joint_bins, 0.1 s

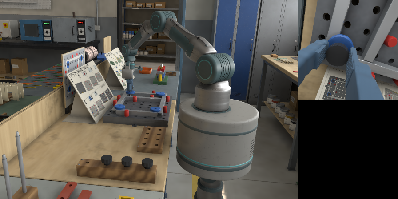R joints 30 59 66 0 55 -50, 639 -348 100, -1 0 -100, -35 94 0, 38. Torso joints 254. Base. Camera -217 1200 598, 40 -86 -31, -90 -43 2

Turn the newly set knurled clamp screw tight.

128 130 124 128 130 174 78 128 128 128 128
